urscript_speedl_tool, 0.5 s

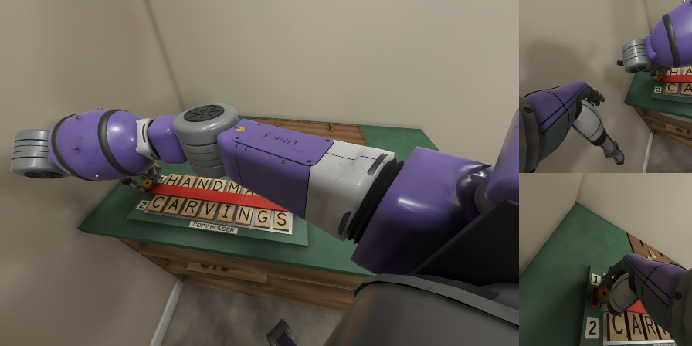R -327 389 323, 0 100 0, 47 0 88, 19, tips 13 28 124, 24 63 124, 6 62 125, -10 43 56. L -397 199 48, 0 100 0, 64 0 -76, 96, tips 15 12 123, 21 -106 124, 4 -106 125, -13 -107 122. Base. Head -40 47. Camera 446, 0 73 68, 100 0 0

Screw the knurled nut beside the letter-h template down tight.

speedl(in_tool([0.000, 0.000, -0.002, 0.01, 0.00, -0.96]), a=5) # right
rq_move(184) # right
set_thumb([-0.007, -0.031, 0.007]) # right
set_index([0.002, 0.017, 0.002]) # right
set_middle([0.000, 0.016, 0.005]) # right
set_ring([0.000, 0.000, 0.000]) # right
speedl(in_tool([0.000, 0.000, 0.000, 0.00, 0.00, 0.00]), a=5) # left
rq_move(0) # left
set_thumb([0.000, 0.000, 0.000]) # left
set_index([0.000, 0.000, 0.000]) # left
set_middle([0.000, 0.000, 0.000]) # left
set_ring([0.000, 0.000, 0.000]) # left
set_base([0.000, 0.000, 0.000])
set_head([0.00, 0.00])
